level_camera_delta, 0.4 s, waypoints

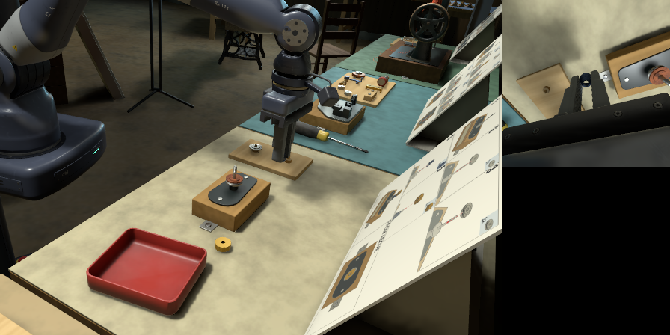R 89 346 687, 1 100 -1, -54 0 -84, 16. Camera 424, 5 49 87, 100 -9 0

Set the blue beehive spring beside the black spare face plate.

R503556502500499500484
